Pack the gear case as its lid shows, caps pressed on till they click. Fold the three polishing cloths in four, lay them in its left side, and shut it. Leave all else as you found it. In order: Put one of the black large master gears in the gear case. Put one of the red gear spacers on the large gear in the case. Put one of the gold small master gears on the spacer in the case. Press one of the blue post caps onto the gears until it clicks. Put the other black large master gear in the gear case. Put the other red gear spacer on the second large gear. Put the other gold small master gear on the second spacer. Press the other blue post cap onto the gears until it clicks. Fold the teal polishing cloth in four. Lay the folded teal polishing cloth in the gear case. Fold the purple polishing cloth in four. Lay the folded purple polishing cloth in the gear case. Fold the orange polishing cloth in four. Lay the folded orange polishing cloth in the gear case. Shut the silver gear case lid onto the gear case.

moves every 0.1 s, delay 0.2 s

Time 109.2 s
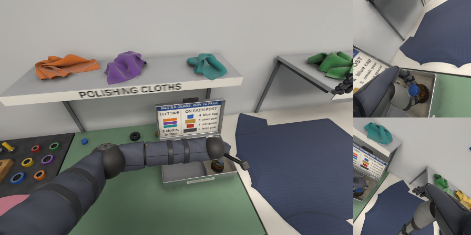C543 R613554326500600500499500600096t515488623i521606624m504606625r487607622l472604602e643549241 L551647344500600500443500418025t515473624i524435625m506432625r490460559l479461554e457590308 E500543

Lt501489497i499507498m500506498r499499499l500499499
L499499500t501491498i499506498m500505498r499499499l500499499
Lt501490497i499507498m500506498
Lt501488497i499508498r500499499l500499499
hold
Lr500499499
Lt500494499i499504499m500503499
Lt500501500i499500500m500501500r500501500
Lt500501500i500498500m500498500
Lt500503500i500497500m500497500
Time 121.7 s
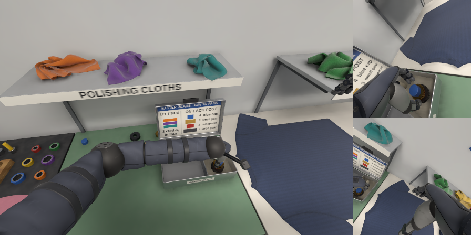C543 R613555326500600500499500600096t515488623i521606624m504606625r487607622l472604602e643550242 L551644343500600500442500419055t515488624i523418625m506418625r490460566l478461559e457589308 E500543

L477485497500499500500
L462489496499498500500e463494504
L454494496499497500500
L453498495500496500500
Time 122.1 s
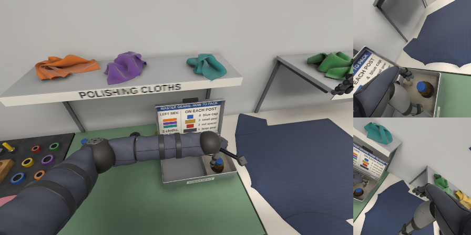C543 R613555326500600500499500600096t515488623i521606624m504606625r487607622l472604602e643550242 L543637343500600501443501417072t515497624i523410625m506410625r490460566l478461559e451587310 E500543

L452501495500494501500
L452501495499494501500
L452501496499495500500e457496489
L451501496499495500500e457494487
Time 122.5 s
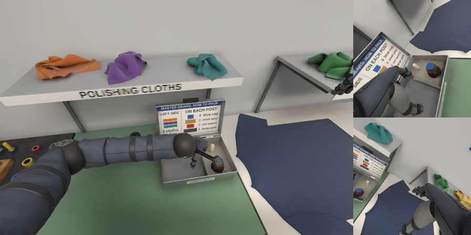C543 R613555326500600500499500600096t515488623i521606624m504606625r487607622l472604602e643550242 L523636340500600501450501414072t515497624i523410625m506410625r490460566l478461559e432587308 E500543

L451501497500494500500e458495484
L452501497500494500500
L453501498499495501500
L453502499499495501500
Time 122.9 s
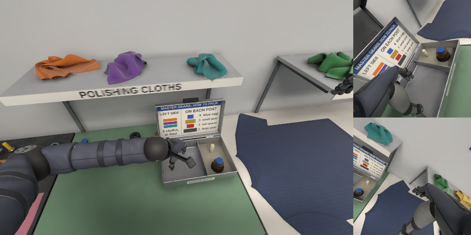C543 R613555326500600500499500600096t515488623i521606624m504606625r487607622l472604602e643549242 L501636339501600501457501410072t515497624i523410625m506410625r490460566l478461559e413585302 E500543

L454502500500494500500
L455502501500494500500e468488477
L453503505500494500500
L450505510500494500500
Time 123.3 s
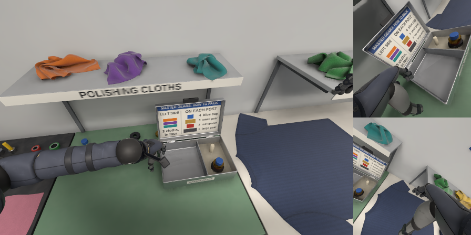C543 R613555326500600500499500600096t515488623i521606624m504606625r487607622l472604602e643549242 L483637338500600500464500407072t515497624i523410625m506410625r490460566l478461559e396583291 E500543

L448507514500494500500
L449507518500494500500
L454509523500494501500
L461509527500495500500e494492495
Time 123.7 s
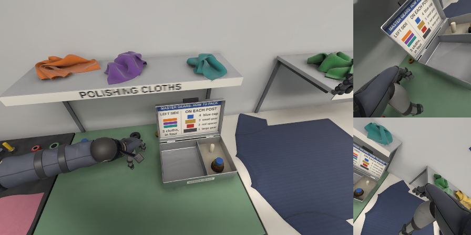C543 R613555326500600500499500600096t515488623i521606624m504606625r487607622l472604602e643549242 L459640343500600500474501404072t515497624i523410625m506410625r490460566l478461559e384577280 E500543

L473509531500495500500
L484509534500496500500
L494509538
L498509542
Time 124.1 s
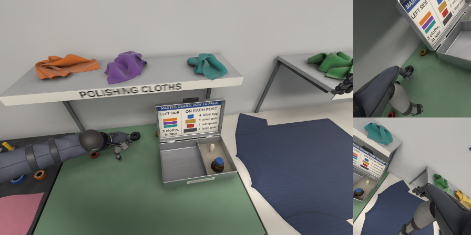C543 R613554326500600500499500600096t515488623i521606624m504606625r487607622l472604602e644548241 L444643353500600500481500402072t515497624i523410625m506410625r490460566l478461559e381574277 E500543

L500509542
L501509539
L502509534e523503522
L502510530
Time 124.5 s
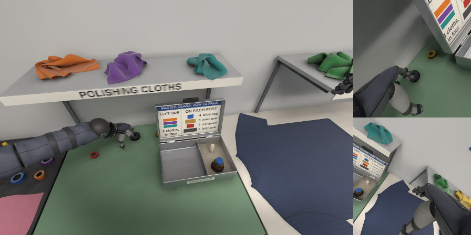C543 R613554326500600500499500600096t515488623i521606624m504606625r487607622l472604602e643548241 L442647373501600500482500402072t515497624i523410625m506410625r490460566l478461559e389577286 E500543

L502510526
L503510521
L503508518
L503508515
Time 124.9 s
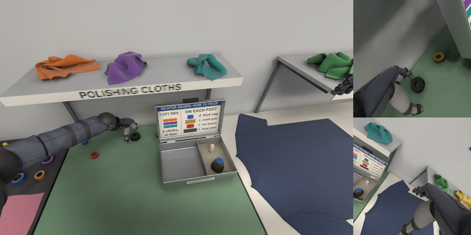C543 R613555326500600500499500600096t515488623i521606624m504606625r487607622l472604602e643550242 L443652385501600500482500402072t515497624i523410625m506410625r490460566l478461559e398579295 E500543

L503507512
L503505509
L501503505
hold
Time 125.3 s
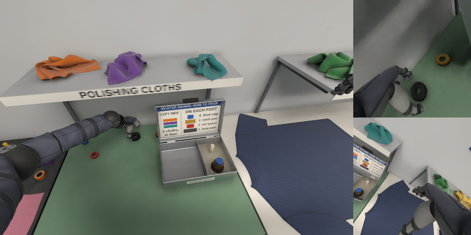C543 R613555326500600500499500600096t515488623i521606624m504606625r487607622l472604602e643550242 L444656391501600500482500402072t515497624i523410625m506410625r490460566l478461559e405581299 E500543

hold
hold
L500504500
L500509499
L500511499
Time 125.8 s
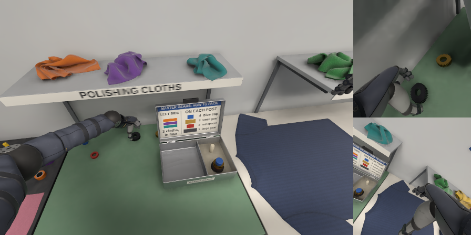C543 R613555326500600500499500600096t515488623i521606624m504606625r487607622l472604602e643550242 L445656392501600500482500402072t515497624i523410625m506410625r490460566l478461559e407582300 E500543

L499510500
L500509499
L499507499
L500504500
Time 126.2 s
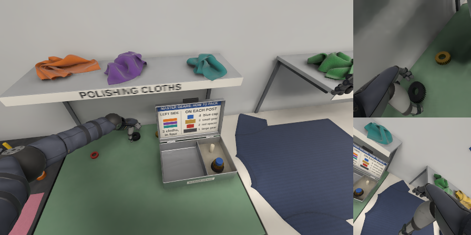C543 R613555326500600500499500600096t515488623i521606624m504606625r487607622l472604602e643550242 L445660392500600500482500402072t515497624i523410625m506410625r490460566l478461559e408584300 E500543

L500501500
L500500500500500501500
hold
hold
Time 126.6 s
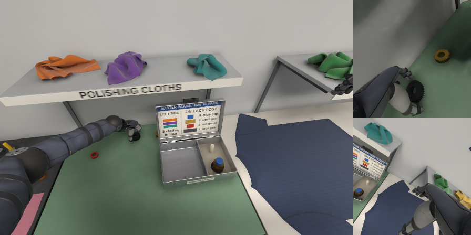C543 R613555326500600500499500600096t515488623i521606624m504606625r487607622l472604602e643550242 L445663392501600500482500402072t515497624i523410625m506410625r490460566l478461559e409585300 E500543

Lt500495500i500505500m500504500
Lt500494500i500506500m500505500
Li500506500m500505500
Lt500495500i500506500m500505500
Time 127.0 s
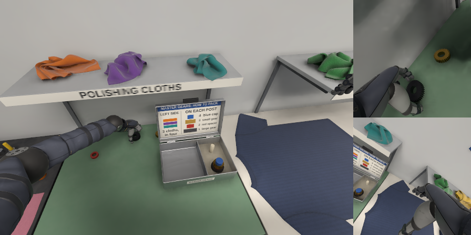C543 R613555326500600500499500600096t515488623i521606624m504606625r487607622l472604602e643550242 L444663392500600500482500402070t515496624i523411625m506411625r490460566l478461559e409585300 E500543

Lt500496500i500505500m500505500
Lt500496500i500505500m500505500
Lt500496500i500505500m500505500
Lt500501500i501500500m500505500
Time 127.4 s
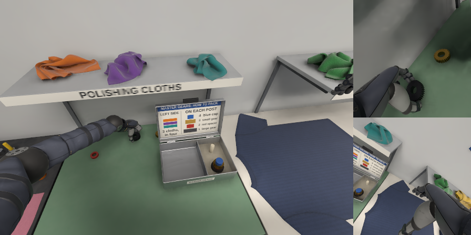C543 R613555326500600500499500600096t515488623i521606624m504606625r487607622l472604602e643550242 L444663392500600500482500402055t515489624i523420625m506418625r490460566l478461559e409585300 E500543

Lt500497500i500501500m500501500
Lt501489499i499505500m500504499r500500498l501499499
Lt501480497i499509499m500507498r500500497l501499497
Lt501479497i499510499m500509498
Lt501478497i499511499m500510498r500500497l501500497
Lm500511498r500500497
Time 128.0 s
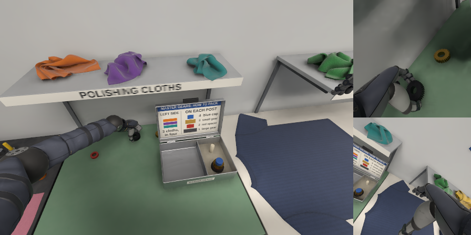C543 R613555326500600500499500600096t515488623i521606624m504606625r487607622l472604602e643550242 L444663392500600500482500402052t515488624i524421625m506421625r490460565l479461559e409585300 E500543

Ll500500498
Lr500500497l500500498
hold
L500499500i499511498r500499497l500499498
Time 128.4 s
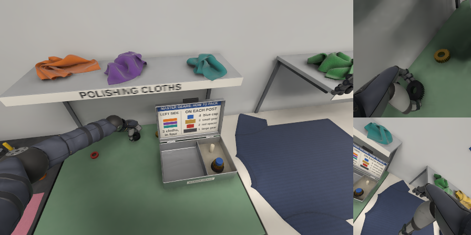C543 R613555326500600500499500600096t515488623i521606624m504606625r487607622l472604602e643550242 L444663392500600500482500402050t515487624i524422626m507421625r490460561l479460555e409585300 E500543

L500492499
L500485498
L499480496r499499498l500499499
L499479491e484488496
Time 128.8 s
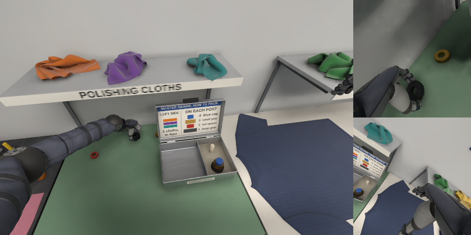C543 R613555326500600500499500600096t515488623i521606624m504606625r487607622l472604602e643550242 L445661391500600500482500402050t515487624i524422625m507422625r490459558l479459552e409584299 E500543

L498480480e476488489
L497482469e470490481
L498484459e468491477
L502484454499501499500e470492475
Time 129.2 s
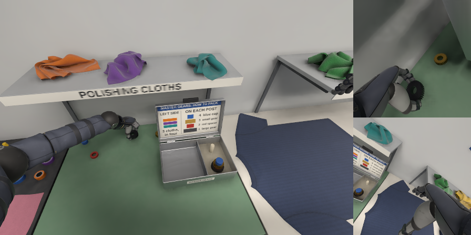C543 R613555326500600500499500600096t515488623i521606624m504606625r487607622l472604602e643549241 L444652385499600500482500402050t515487624i524422625m507422625r490458556l478459551e401580297 E500543

L507484451499502499500e473493475
L511485452499503500500e477493477
L513487454499504500500e482494480
L513487459499504500500e486494484
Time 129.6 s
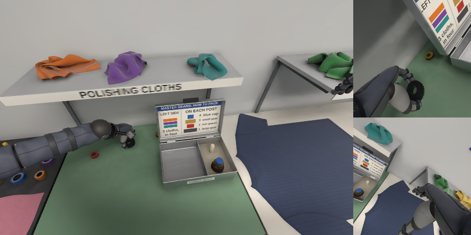C543 R613554326500600500499500600096t515488623i521606624m504606625r487607622l472604602e644549242 L445646368500600501481501402050t515487624i524422625m507422625r490458556l478459551e388576286 E500543

L516489468499505500500e492496491
L520491476500506500500e498498498
L529492483500506500500
L540493487499507500500
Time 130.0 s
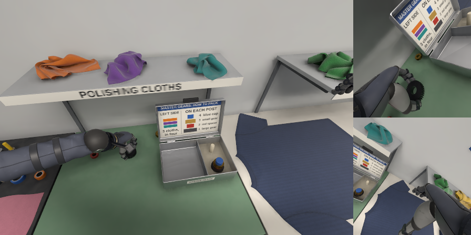C543 R613554326500600500499500600096t515488623i521606624m504606625r487607622l472604602e644549242 L452640350500600500474500404050t515487624i524422625m507422625r490458556l478459551e382574279 E500543

L549493491499507500500
L553493494500507500500
L554494497500507500500e533508530
L553495500500507500500e536506530
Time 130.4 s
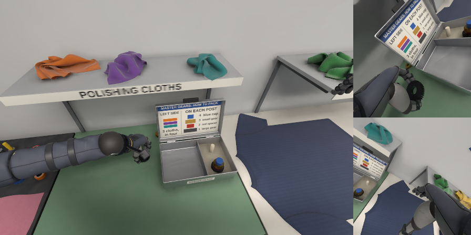C543 R613555326500600500499500600096t515488623i521606624m504606625r487607622l472604602e643549242 L470637345500600500464500407050t515487624i524422625m507422625r490458556l478459551e388577285 E500543

L549496504500506499500e536506526
L546497507500506499500e536505523
L544498511500506500500e537504521
L542498513500506500500e538503519
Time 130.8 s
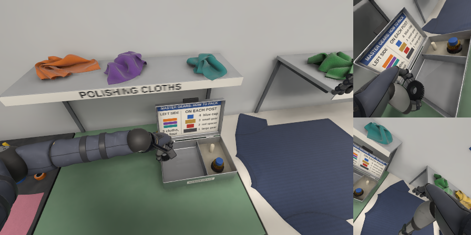C543 R613555326500600500499500600096t515488623i521606624m504606625r487607622l472604602e643549242 L490636345500600500456500410050t515487624i524422625m507422625r490458556l478459551e403580297 E500543

L540497515500505500500e536500517
L538497515501505500500e535498515
L535499513501504499500e533498512
L531499513501504499500
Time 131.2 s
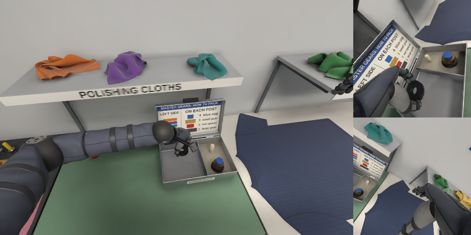C543 R613554326500600500499500600096t515488623i521606624m504606625r487607622l472604602e643549241 L511635352500600499448499415050t515487624i524422625m507422625r490458556l478459551e419581306 E500543

L528499512
L525500511500501500500
L522501509500501500500
L519501509
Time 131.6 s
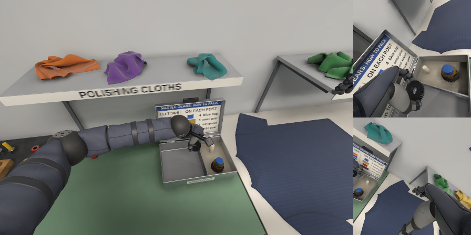C543 R613555326500600500499500600096t515488623i521606624m504606625r487607622l472604602e643549241 L525635358500600500444500417050t515487624i524422625m507422625r490458556l478459551e433581311 E500543

L516502508
L514502506
L511501504
L507500504501501500500
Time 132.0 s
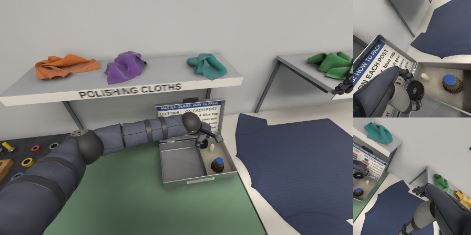C543 R613555326500600500499500600096t515488623i521606624m504606625r487607622l472604602e643549241 L533637362500600499443499418050t515487624i524422625m507422625r490458556l478459551e443581312 E500543

L503500502
L501499500
hold
hold
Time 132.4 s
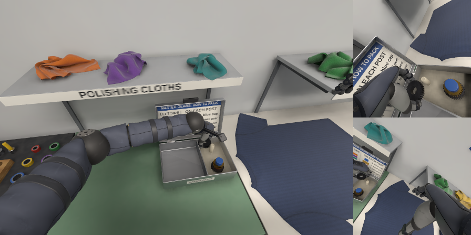C543 R613555326500600500499500600096t515488623i521606624m504606625r487607622l472604602e643549241 L536637363500600500442500418050t515487624i524422625m507422625r490458556l478459551e447581312 E500543

L505500501
L510501503
L514502504
L514503504
L514504503
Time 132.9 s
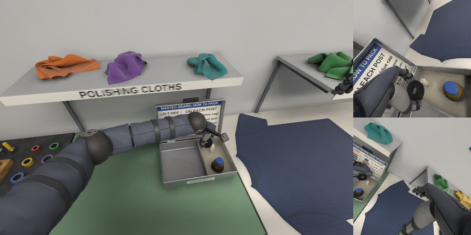C543 R613554326500600500499500600096t515488623i521606624m504606625r487607622l472604602e643549242 L538638364500600500442500418050t515487624i524422625m507422625r490458556l478459551e450581312 E500543

L512504502
L510504501e512498499
L508505501t503478497m499510498r500499499
L506504501
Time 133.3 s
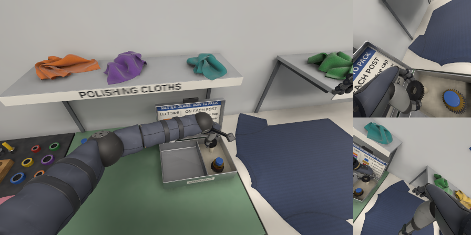C543 R613555326500600500499500600096t515488623i521606624m504606625r487607622l472604602e643549241 L544640365500600500442500418050t515487624i524422625m507422625r490458556l478459551e457582311 E500543

L504503501
L502501500
hold
Lt500478496
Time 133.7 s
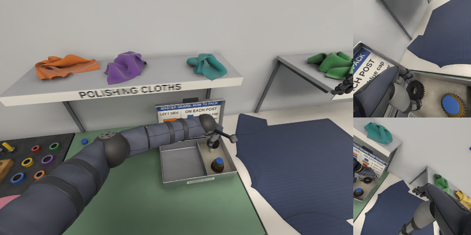C543 R613555326500600500499500600096t515488623i521606624m504606625r487607622l472604602e643549242 L547642366499600500442500418050t516487625i524422625m506422625r490457556l478459551e461582311 E500543

hold
hold
L500501500
L500503500
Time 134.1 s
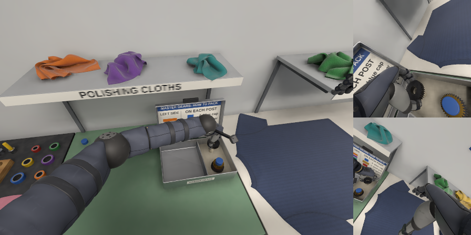C543 R613555326500600500499500600096t515488623i521606624m504606625r487607622l472604602e643549242 L547642366500600500442500418050t515487625i524422625m506422625r490457556l478459551e461582311 E500543

L500504499
L500504499
L500504500
L499503500
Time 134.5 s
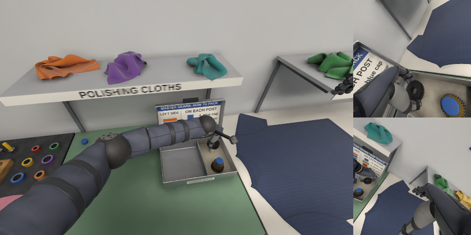C543 R613555326500600500499500600096t515488623i521606624m504606625r487607622l472604602e643549242 L547644366500600500442500418050t515487625i524422625m506422625r490457556l478459551e461583310 E500543

L499503500
L500504499
hold
hold
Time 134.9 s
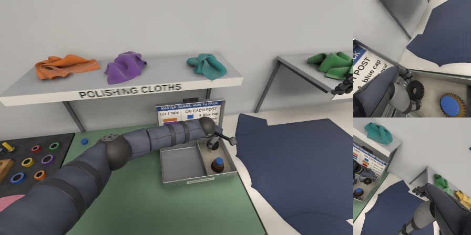C543 R613555326500600500499500600096t515488623i521606624m504606625r487607622l472604602e643549242 L547645366500600500442500418050t515487625i524422625m506422625r490457556l478459551e462584310 E500543

hold
hold
L500502500
L500506500
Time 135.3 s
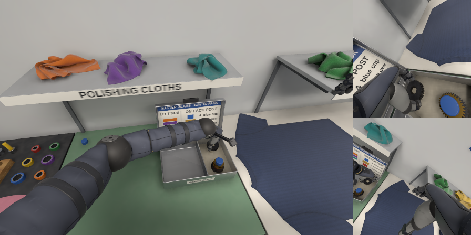C543 R613555326500600500499500600096t515488623i521606624m504606625r487607622l472604602e643549242 L547647366500600500442500418050t514487624i524422625m506421626r490457556l478459551e462584310 E500543

L500508499
L500508499
L500509499
L500509499
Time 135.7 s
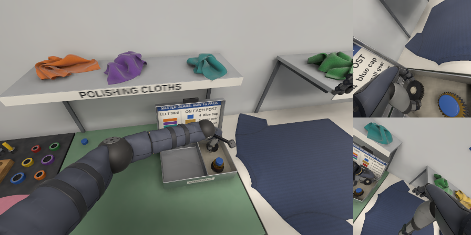C543 R613555326500600500499500600096t515488623i521606624m504606625r487607622l472604602e643549242 L547649366500600500442500418050t514487624i524422625m506421626r490457556l478459551e462585309 E500543

L500508499
L500507499
L500507499
L500506500
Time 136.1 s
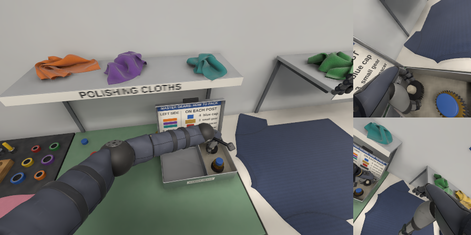C543 R613555326500600500499500600096t515488623i521606624m504606625r487607622l472604602e643549242 L547654366500600500442500418050t514487624i524422625m506421626r490457556l478459551e464587308 E500543

hold
hold
hold
L500499499t501489499i500505500m500506499
